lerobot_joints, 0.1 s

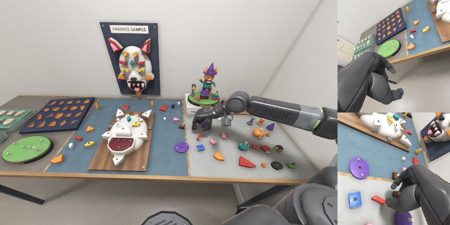R joints 83 84 -91 117 93 -45 -13, 402 -322 83, 1 0 -100, 74 67 0, 11, tips 15 29 124, 15 65 125, 6 44 74, -10 40 66, -22 39 59. L joints 86 118 -65 137 93 -66 22, 272 418 226, 0 0 -100, -100 0 0, 24, tips 15 -20 124, 15 -74 125, 6 -44 74, -10 -40 66, -21 -39 59. Torso joints 293. Base. Camera 87 -30 550, 69 -27 -68, -35 -94 1
{"right_j1.pos": 83.0, "right_j2.pos": 84.3, "right_j3.pos": -90.8, "right_j4.pos": 116.5, "right_j5.pos": 92.6, "right_j6.pos": -44.9, "right_j7.pos": -13.4, "right_grip.pos": 11, "right_thumb_x.pos": 15.0, "right_thumb_y.pos": 28.6, "right_thumb_z.pos": 124.3, "right_index_x.pos": 15.1, "right_index_y.pos": 64.6, "right_index_z.pos": 124.9, "right_middle_x.pos": 6.2, "right_middle_y.pos": 44.0, "right_middle_z.pos": 74.4, "right_ring_x.pos": -9.9, "right_ring_y.pos": 40.2, "right_ring_z.pos": 66.1, "right_little_x.pos": -21.7, "right_little_y.pos": 39.2, "right_little_z.pos": 59.2, "left_j1.pos": 85.8, "left_j2.pos": 117.9, "left_j3.pos": -64.8, "left_j4.pos": 136.5, "left_j5.pos": 93.0, "left_j6.pos": -66.5, "left_j7.pos": 22.5, "left_grip.pos": 25, "left_thumb_x.pos": 14.9, "left_thumb_y.pos": -19.5, "left_thumb_z.pos": 124.2, "left_index_x.pos": 15.2, "left_index_y.pos": -74.3, "left_index_z.pos": 125.1, "left_middle_x.pos": 6.3, "left_middle_y.pos": -43.7, "left_middle_z.pos": 74.3, "left_ring_x.pos": -10.0, "left_ring_y.pos": -40.0, "left_ring_z.pos": 66.0, "left_little_x.pos": -21.4, "left_little_y.pos": -39.1, "left_little_z.pos": 59.4, "t1.pos": 293.5, "forward.pos": 0.0, "left.pos": 0.0, "turn_left.pos": 0.0}

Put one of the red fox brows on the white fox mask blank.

{"right_j1.pos": 80.6, "right_j2.pos": 84.9, "right_j3.pos": -92.0, "right_j4.pos": 115.5, "right_j5.pos": 92.7, "right_j6.pos": -42.2, "right_j7.pos": -16.0, "right_grip.pos": 11, "right_thumb_x.pos": 14.9, "right_thumb_y.pos": 28.5, "right_thumb_z.pos": 124.3, "right_index_x.pos": 15.1, "right_index_y.pos": 64.9, "right_index_z.pos": 125.4, "right_middle_x.pos": 6.0, "right_middle_y.pos": 44.0, "right_middle_z.pos": 74.3, "right_ring_x.pos": -9.9, "right_ring_y.pos": 39.7, "right_ring_z.pos": 65.5, "right_little_x.pos": -21.5, "right_little_y.pos": 39.2, "right_little_z.pos": 59.2, "left_j1.pos": 85.7, "left_j2.pos": 117.8, "left_j3.pos": -64.8, "left_j4.pos": 136.5, "left_j5.pos": 92.9, "left_j6.pos": -66.5, "left_j7.pos": 22.5, "left_grip.pos": 25, "left_thumb_x.pos": 14.6, "left_thumb_y.pos": -19.5, "left_thumb_z.pos": 124.2, "left_index_x.pos": 15.6, "left_index_y.pos": -74.1, "left_index_z.pos": 125.2, "left_middle_x.pos": 6.3, "left_middle_y.pos": -43.7, "left_middle_z.pos": 75.0, "left_ring_x.pos": -10.0, "left_ring_y.pos": -40.0, "left_ring_z.pos": 65.3, "left_little_x.pos": -20.7, "left_little_y.pos": -38.6, "left_little_z.pos": 59.5, "t1.pos": 293.4, "forward.pos": 0.0, "left.pos": -0.1, "turn_left.pos": 0.0}
